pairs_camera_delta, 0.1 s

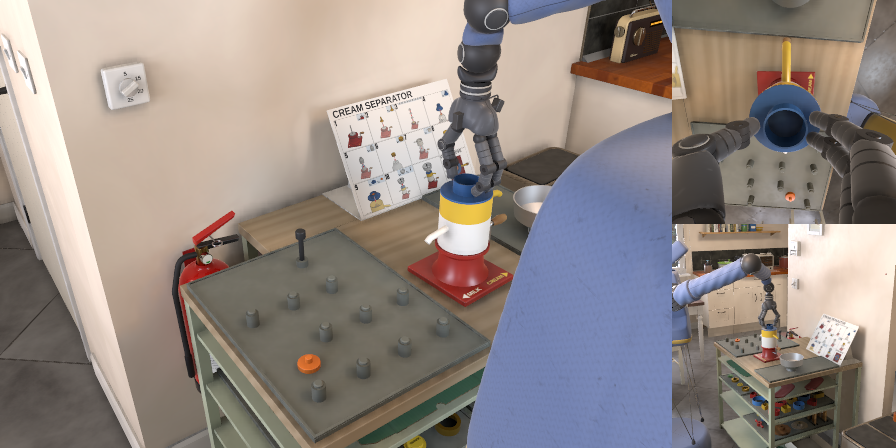R 274 -97 1326, 2 85 52, 57 41 -71, 63, tips 0 -43 177, 15 42 178, -15 42 178. Base. Camera 849, -3 -86 -51

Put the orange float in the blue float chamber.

position x=+0 y=-7 z=-5 grip=+1 thumb thumb_x=+0 thumb_y=+0 thumb_z=+0 index index_x=+0 index_y=+0 index_z=+0 middle middle_x=+0 middle_y=+0 middle_z=+0 | base forward=+0 left=+0 turn_left=+0.0
